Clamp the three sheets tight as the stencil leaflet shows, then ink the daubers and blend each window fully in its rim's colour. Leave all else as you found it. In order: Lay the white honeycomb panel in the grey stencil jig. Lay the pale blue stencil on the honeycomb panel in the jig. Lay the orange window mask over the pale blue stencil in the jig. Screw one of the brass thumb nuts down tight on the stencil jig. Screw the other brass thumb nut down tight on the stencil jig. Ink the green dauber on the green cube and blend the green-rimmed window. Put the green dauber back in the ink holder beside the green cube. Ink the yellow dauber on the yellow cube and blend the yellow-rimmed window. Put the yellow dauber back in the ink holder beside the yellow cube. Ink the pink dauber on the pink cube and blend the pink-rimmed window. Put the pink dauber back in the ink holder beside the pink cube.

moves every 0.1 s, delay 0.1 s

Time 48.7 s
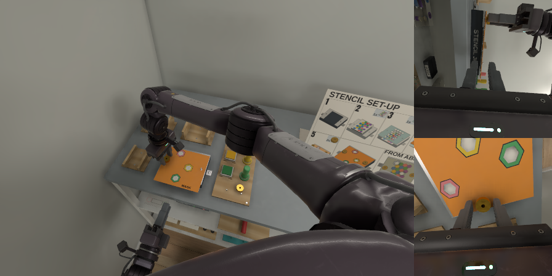C552 R455664347500600500473500404036e518579315 L462667303527499596500400499018e416616184 E482552

R501499499500445501500
R502499499500445501500
R502499499500445500500
R501499499500444500500
R501499499500444500500
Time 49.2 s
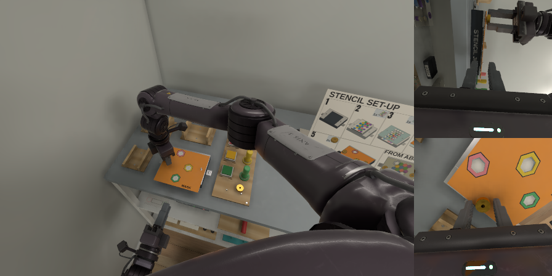C552 R455665347500600500569500428036e518576316 L462667303527499596500400499018e416616184 E482552

R501498499500445500500
R501499499500445501500
R501499499500445501500e498489502
R502499499501445500500
R501499499501445500500
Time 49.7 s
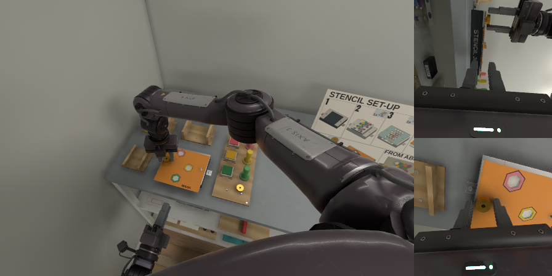C552 R455664347500600500597500524036e518570317 L462667303527499596500400499018e416616184 E482552

R502499499500445500500
R502499499500445500500
R501499500500445500500
R501499499500444500500
R501499499500444500500
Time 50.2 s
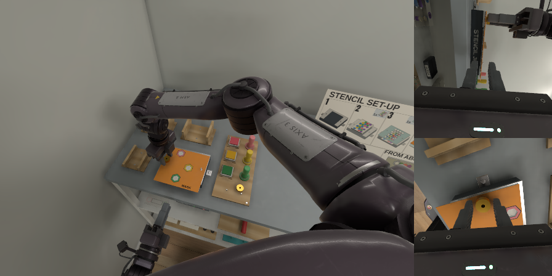C552 R455664347500600500527500596036e516564318 L462667303527499596500400499018e416616184 E482552

R501499499500445500500
R501499499500445500500
R502499499500445500484
R502499499500445500500
R502499499500453500500
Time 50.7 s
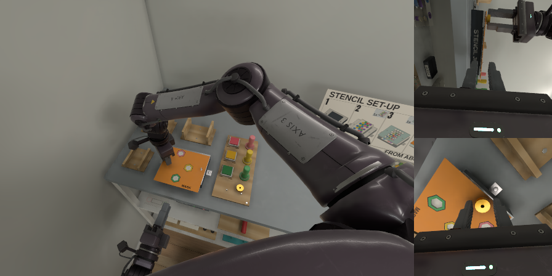C552 R455665347500600500430500571036e513557318 L462667303527499596500400499018e416616184 E482552

R501499499499492500500
R501499499500533500500
R501499499500552501500
R501499499500556501500
R501499499500555500492
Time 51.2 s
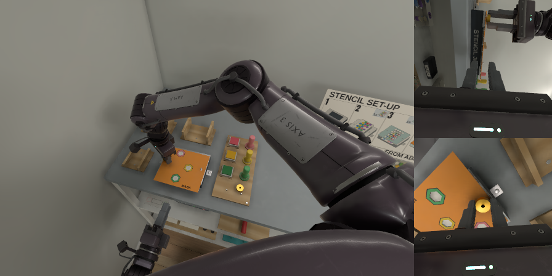C552 R455664347500600500451500587025e515560318 L462667303527499596500400499018e416616184 E482552

R501499499500555500500
R501499499500555500500
R501499499500555500500
R501499499500556500500
R501499499500556500500
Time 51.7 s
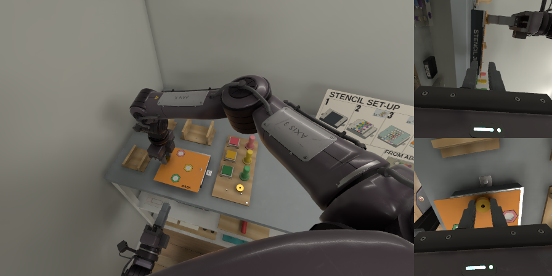C552 R455664347500600500551500586025e517567318 L462667303527499596500400499018e416616184 E482552

R501499499500555500500
R501499499500555500500
R501499499501555500500
R501499499501555500500
R501499499500555500500
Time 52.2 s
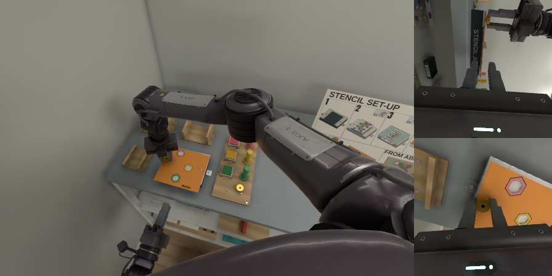C552 R455665347500600500600500499025e518573317 L462667303527499596500400499018e416616184 E482552

R501499499500555500500
R501499499500556500500
R501498499500556500500
R501498499500555500500
R501498499500555501500
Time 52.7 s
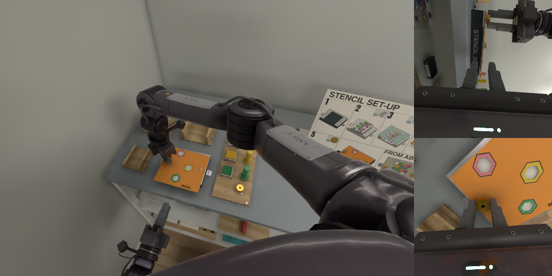C552 R455665347500600500548500412025e519578315 L462667303527499596500400499018e416616184 E482552

R501498499500555501500
R501498499500555500500
R501498499500555500500
R501498499500556500500
R501498499500556500500e498502498
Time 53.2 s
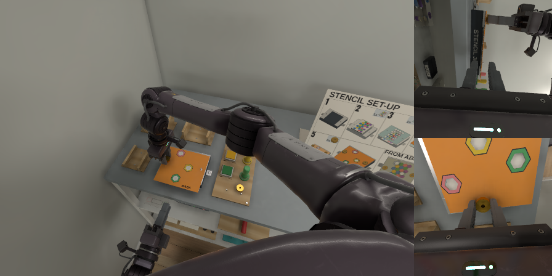C552 R455665347500600500449500414025e519582313 L462667303527499596500400499018e416616184 E482552

R501498499500555500511
R501498499500555500500
R501498499500547500500
R501498499501509500500
R501498499501467500500
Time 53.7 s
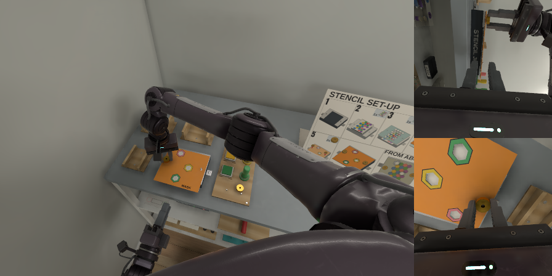C552 R455664347500600500401500488032e519584313 L462667303527499596500400499018e416616184 E482552

R502500499500448500500
R502500499500445500500
R502499499500445500500
R502499499500445500500
R501499499500444500500
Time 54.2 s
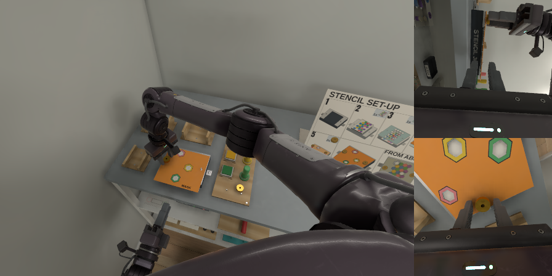C552 R455664347500600500453500412036e519581314 L462667303527499596500400499018e416616184 E482552

R501499499500444500500
R501499499500445500500
R501499499500445500500
R501499498500445500500
R501498499500445500500
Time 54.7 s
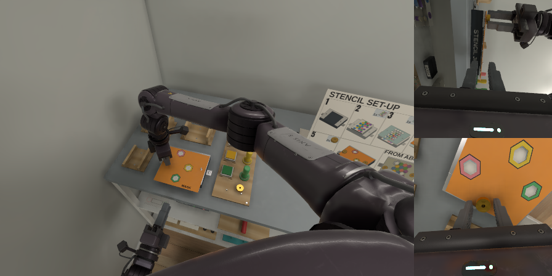C552 R455664347500600500553500415036e519577316 L462667303527499596500400499018e416616184 E482552

R502499499500445500500
R502499499500445500500e498488502
R502499499500445500500
R501499500500445501500
R501499499500444501500
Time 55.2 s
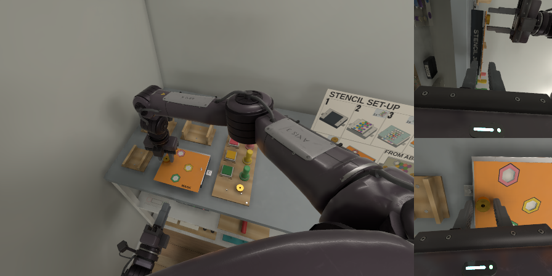C552 R455664347500600500600500504036e518571317 L462667303527499596500400499018e416616184 E482552

R502499499500444500500
R501499499501445500500
R501499499500445500484
R501499499500445500500
R501499499500449501500
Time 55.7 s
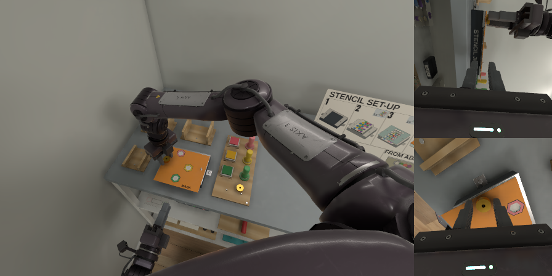C552 R455664347501600500547500588036e516565318 L462667303527499596500400499018e416616184 E482552

R502499499500468501500
R502499499500488500500
hold
R502499499500501500492
hold
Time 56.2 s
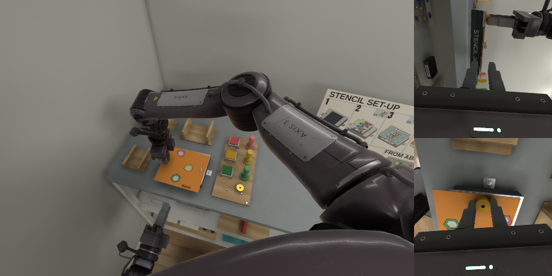C552 R455664347500600500509500600025e516564318 L462667303527499596500400499018e416616184 E482552

hold
R502499499500523500500
R502499499500546500500
R502499499500555500500
R502499499500556500500
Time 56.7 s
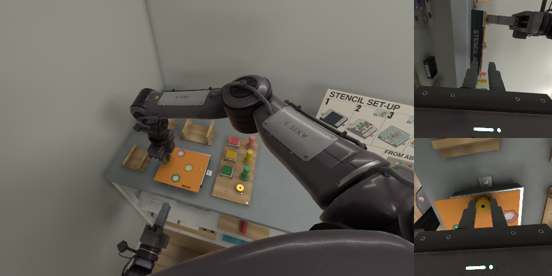C552 R455664347500600500551500586025e517567318 L462667303527499596500400499018e416616184 E482552

R502499499500555500500
R501499499500555500500
R501499498500556501500
R501499498500555501500
R501499498500555500500
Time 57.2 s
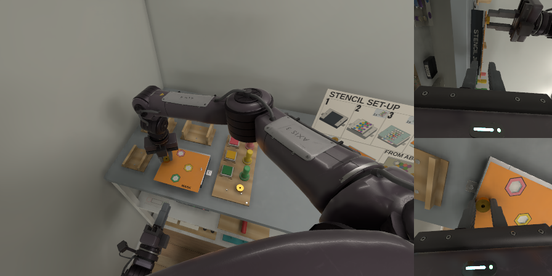C552 R455664347500600500600500498025e519573317 L462667303527499596500400499018e416616184 E482552

R501499498500555500500
R501499498500555501500
R501499499500555501500
R501499499500555500500
R501499499500556500500
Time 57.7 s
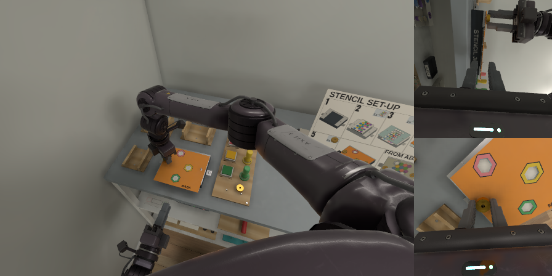C552 R455664347500600500549500413025e519578315 L462667303527499596500400499018e416616184 E482552

R500499499500556501500
R500499499500556501500
R501499499500556501500
R501499499500493500500
hold
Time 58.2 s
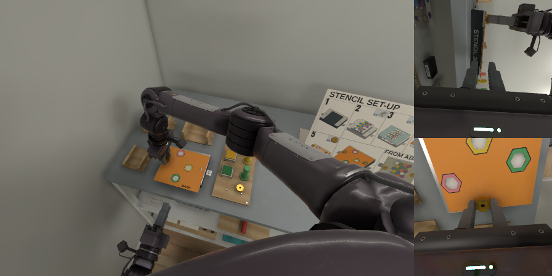C552 R455664347500600500460500408026e519581314 L462667303527499596500400499018e416616184 E482552

hold
hold
R502499499
R502499499500502500500
R502499499500520500500
R502499499500543500500
